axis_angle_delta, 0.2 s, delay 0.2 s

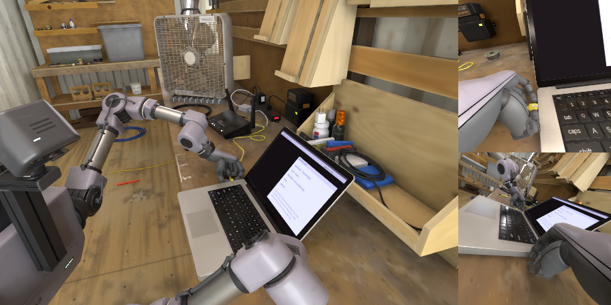R 631 34 22, -16 34 -93, 12 94 33, 5, tips 15 37 124, 21 57 125, 5 57 126, -12 58 122, -31 59 110. L 503 389 5, 24 -35 -91, -76 -65 4, 5, tips 13 -32 108, 22 -60 109, 5 -44 72, -11 -41 63, -27 -38 56. Base. Camera 614 -412 541, -13 88 -46, 99 13 -4

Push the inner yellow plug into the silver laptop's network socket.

right position: 0.1 0.0 0.0; gripper: 0.5; thumb: -0.1 -0.1 0.0; index: 0.0 -0.1 0.0; middle: 0.0 0.0 -0.1; ring: 0.0 0.0 0.0; little: 0.0 0.0 0.0
left position: 0.2 0.2 0.0; rotation: 0.86 0.50 -0.05 3.1; gripper: 0.9; thumb: 0.4 0.2 0.1; index: 0.0 -0.3 0.1; middle: 0.0 0.1 0.3; ring: 0.0 0.1 0.2; little: 0.0 0.0 0.3
base: 0.0 0.0 0.0
